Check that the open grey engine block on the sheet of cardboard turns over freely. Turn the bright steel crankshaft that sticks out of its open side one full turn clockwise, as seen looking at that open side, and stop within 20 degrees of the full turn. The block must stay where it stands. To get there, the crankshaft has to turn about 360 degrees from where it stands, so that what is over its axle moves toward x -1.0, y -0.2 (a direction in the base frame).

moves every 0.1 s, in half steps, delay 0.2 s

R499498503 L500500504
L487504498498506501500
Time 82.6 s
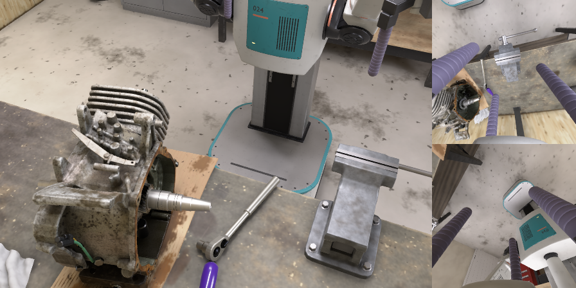C546 R501623483500600500408500538116e446592557 L576608401500600500592500462116e595593484

L465512493497516502500
L438524484495528503500
L414534475491540505500
L400540472488548507500
L398540472486550508490
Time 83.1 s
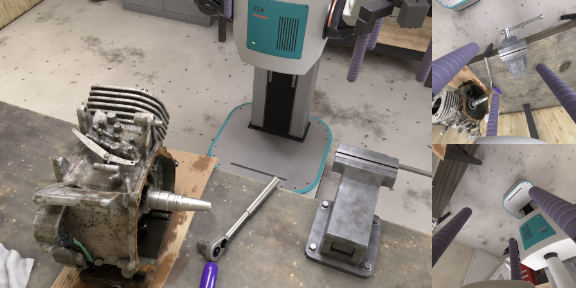C546 R501623483500600500408500538116e446592557 L566612398498600497585501448116e592594483

R502498503 L399540470484550508500
L398540469484550508479
L398540469482550509500
L400542468479552511490
L400540468476552510500
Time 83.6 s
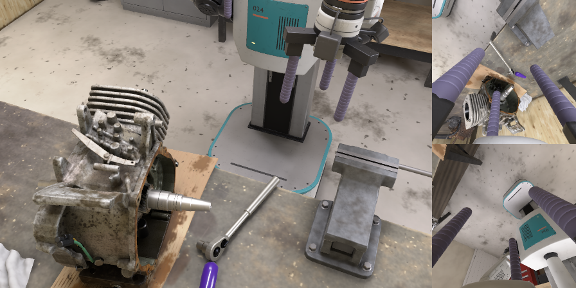C546 R501623483500600500408500538116e446592557 L538623389488599488552496414095e582598481

L399540466474550511490
L399540466471548511500
L401542465470548512500
L402544464467548511500
L403546461465546512500
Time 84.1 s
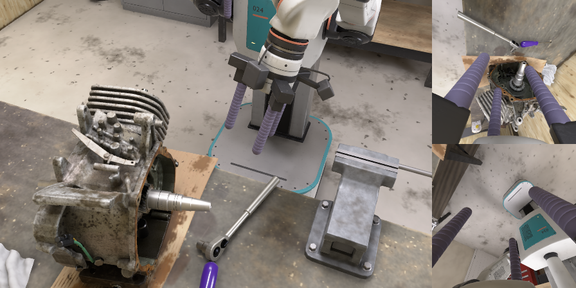C546 R501623483500600500408500538116e446592557 L510636379471593476508477403075e574603478

L407542464463542513500
L418540466464538510500
L437534473470530509500e483524487
L453526482476522508500
L474514488484512505500
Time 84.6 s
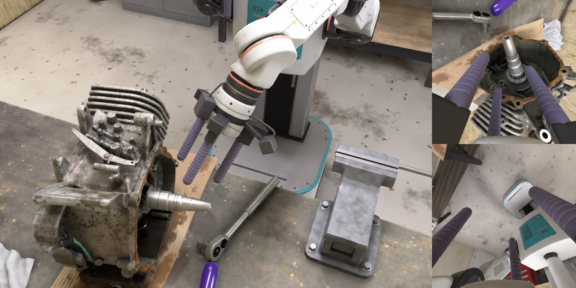C546 R501623483500600500408500538116e446592557 L487647370453581466476451416075e569609475

L491502496
hold
hold
hold
hold
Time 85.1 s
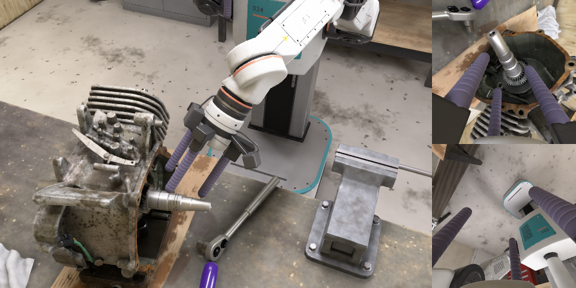C546 R501623483500600500408500538116e446592557 L480651367446575462469441426075e567611474

hold
L503496505
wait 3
L503500501
L497510495
L487522487
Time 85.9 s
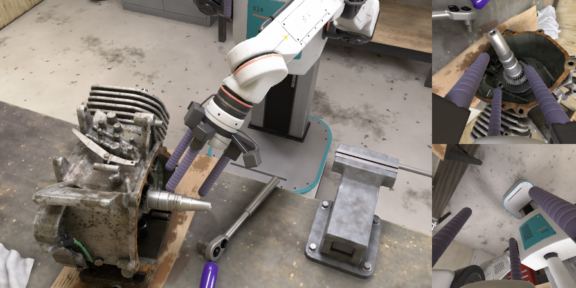C546 R501623483500600500408500538116e446592557 L480651367446575462469441426075e567611475

L482532483
L481534481498500501494
L482526485
L483518492498500501490
L485512495
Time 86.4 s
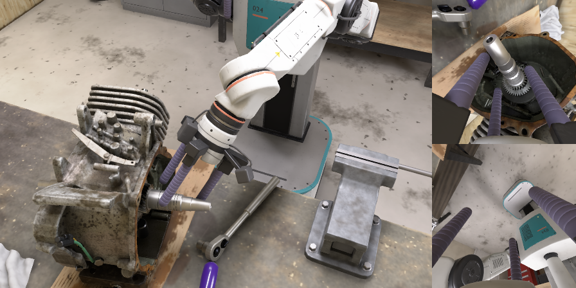C546 R501623483500600500408500538116e446592557 L477657363446575462469440426075e564619470

L489508497500500500479
L494502499497500502500
L499502503494500501500
hold
hold
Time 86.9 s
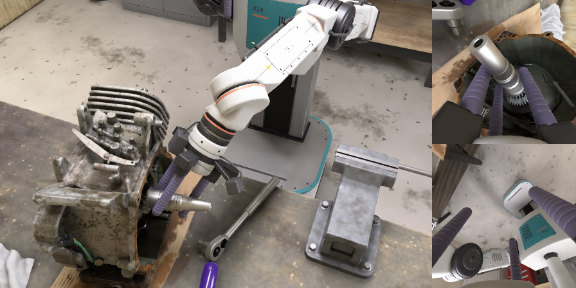C546 R501623483500600500408500538116e446592557 L473660360446574461470439426055e561625468

L499502503497500499500
hold
hold
L498502501488502503500
L499502498476502503500
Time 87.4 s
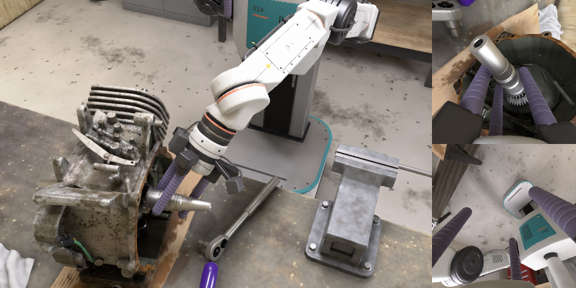C546 R501623483500600500408500538116e446592557 L473660360445573460470438427055e561623469

L498502497470502505500
L498500497465500505500e504458533
L500500496464500506500
L500500496464500506500
L500500496463500504500
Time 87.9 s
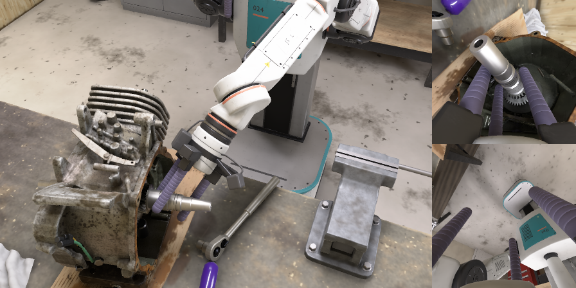C546 R502623483500600500408500538116e446592557 L473660359443563447472425440055e564612476

L500500496461500505500
L500500496461500505500
L500500496461500505500
L499498494459500506500e534530456
L499498494457500506500
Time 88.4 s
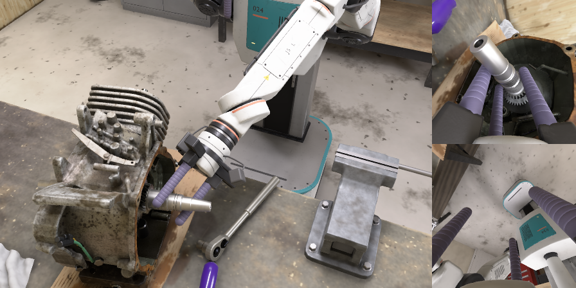C546 R501623483500600500408500538116e446592557 L472659357440533427478406475054e571608476

L497496495455500507500
L497496495457500506500
L498496497461500505500e486544473
L499498498470500505500
L499500498480500503513
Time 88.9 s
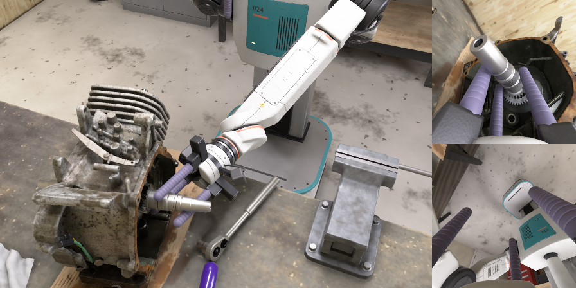C546 R501623483500600500408500538116e446592557 L472657356439497421485402515054e577615467

L497502499489500502500
hold
L500498500
L506496501506500499504
L509500504523500495500
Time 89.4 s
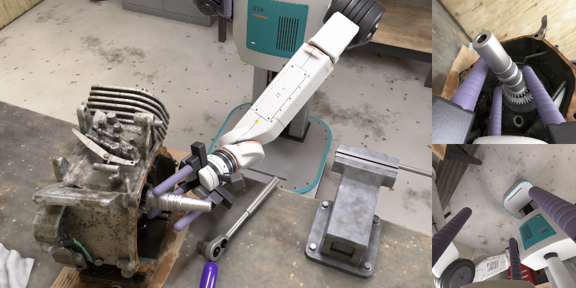C546 R501623483500600500408500538116e446592557 L472657355439483423487406530067e574620464

L509504504538498493500
L506506506544498492500
L503508508547500492500
L503506508547500492500
L503506508544500492500
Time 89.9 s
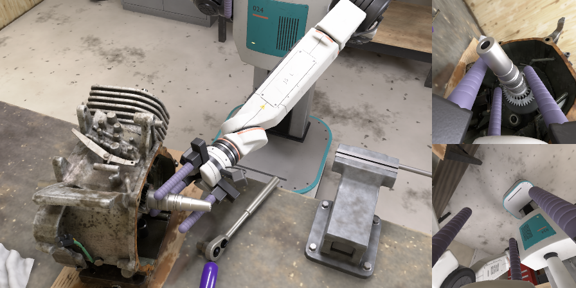C546 R502623483500600500408500538116e446592557 L473658356439505421483402507071e577614468

L502504511540500492500
L502504511540500492500
L502500511541500494500
L502502511541500494500e464518503
L504502510540500492500e479530485
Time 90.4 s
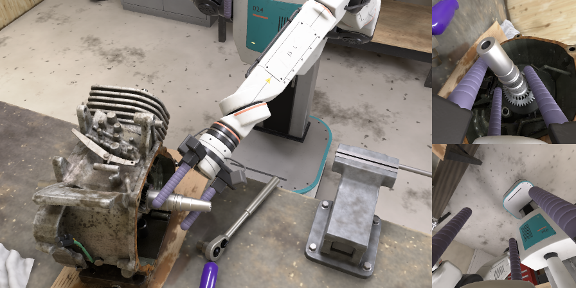C546 R501623483500600500408500538116e446592557 L473660357440536429477407471071e570607477

L505504509537500491500e487540471
L501502509534500493500e490550464
L499502510532500494495
L501500509527500495500
L501498506521502496500
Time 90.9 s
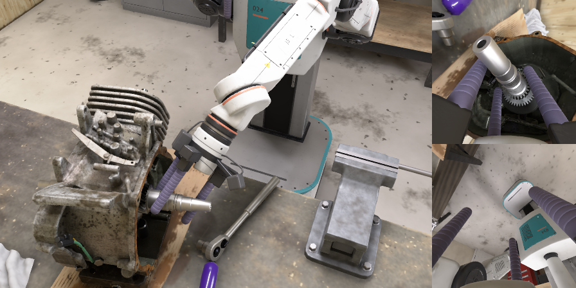C546 R501623483500600500408500538116e446592557 L473661360444565449472427438071e564614474

L501498506515502498478
L503500505503500501500
L502500503496500500500
hold
hold
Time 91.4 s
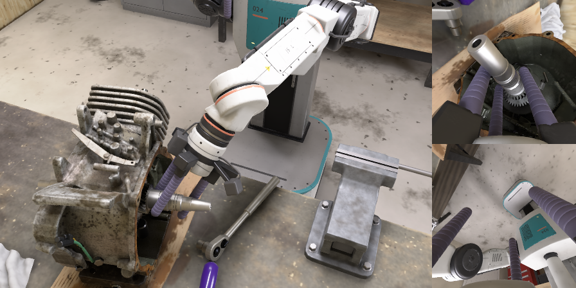C546 R501623483500600500408500538116e446592557 L473661360445574461469439427055e561625468

hold
L501500502488500503500
L502498499475500506500
L501498497468500506500
L502498496464498506500
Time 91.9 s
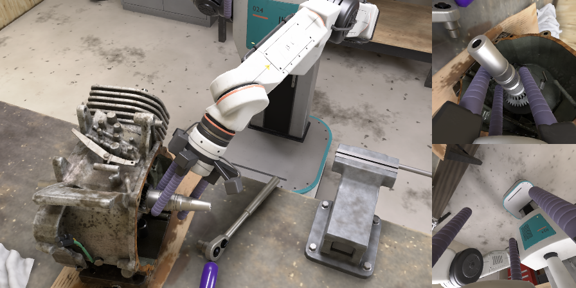C546 R501623483500600500408500538116e446592557 L473661360445572458470436429055e562622469

L502498496462498507500
L502498496462498507500
L502498496459498506500
L502496496458498507500
L502496496458498507500
